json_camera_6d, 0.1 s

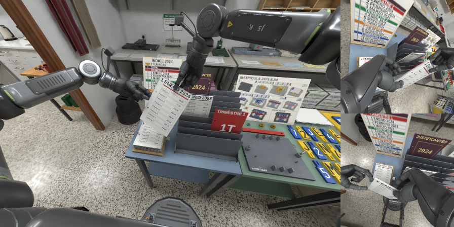R 24 -103 447, -55 81 20, 25 -7 97, 0, tips 14 38 124, 24 52 125, 5 53 125, -11 43 56, -22 42 51. L -97 -71 487, 82 55 -14, -27 17 -95, 24, tips 15 -26 125, 24 -65 126, 6 -65 126, -10 -40 66, -21 -39 60. Base. Head 8 45. Camera 600, 0 -70 -71
{"right": {"position": [0.024, -0.103, 0.447], "rotation": [-0.800, -0.576, 0.167, 0.251, -0.068, 0.966], "gripper": 0.000, "thumb": [0.014, 0.038, 0.124], "index": [0.024, 0.052, 0.125], "middle": [0.005, 0.053, 0.125], "ring": [-0.011, 0.043, 0.056], "little": [-0.022, 0.042, 0.051]}, "left": {"position": [-0.097, -0.071, 0.487], "rotation": [0.502, -0.815, -0.290, -0.271, 0.171, -0.947], "gripper": 0.024, "thumb": [0.015, -0.026, 0.125], "index": [0.024, -0.065, 0.126], "middle": [0.006, -0.065, 0.126], "ring": [-0.010, -0.040, 0.066], "little": [-0.021, -0.039, 0.060]}, "base": [0.000, 0.000, 0.000], "head": [0.141, 0.786]}

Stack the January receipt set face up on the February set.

{"right": {"position": [0.024, -0.103, 0.447], "rotation": [-0.799, -0.577, 0.167, 0.250, -0.067, 0.966], "gripper": 0.000, "thumb": [0.017, 0.058, 0.116], "index": [0.021, 0.042, 0.120], "middle": [0.005, 0.045, 0.120], "ring": [-0.011, 0.043, 0.056], "little": [-0.022, 0.042, 0.051]}, "left": {"position": [-0.085, -0.064, 0.483], "rotation": [0.493, -0.821, -0.289, -0.265, 0.175, -0.948], "gripper": 0.013, "thumb": [0.015, -0.032, 0.125], "index": [0.024, -0.059, 0.126], "middle": [0.006, -0.059, 0.126], "ring": [-0.010, -0.040, 0.066], "little": [-0.021, -0.039, 0.060]}, "base": [0.000, 0.000, 0.000], "head": [0.140, 0.786]}
